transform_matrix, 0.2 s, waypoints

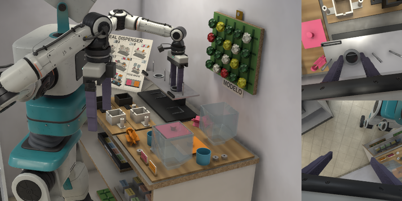R 301 -345 380, 0 0 -100, 0 100 0, 128. L 421 504 146, 0 -1 -100, -55 84 -1, 56. Base. Camera 626 -1389 908, -16 90 -40, 98 18 2
right matrix: -1.000 0.000 0.000 0.301 0.000 1.000 0.000 -0.345 0.000 0.000 -1.000 0.380; gripper: 0.128
left matrix: -0.836 -0.549 0.002 0.421 -0.549 0.836 -0.009 0.504 0.003 -0.009 -1.000 0.146; gripper: 0.056
base: 0.000 0.000 0.000

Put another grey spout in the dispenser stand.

left matrix: -0.836 -0.549 0.005 0.421 -0.549 0.836 -0.009 0.503 0.001 -0.010 -1.000 0.144; gripper: 0.046
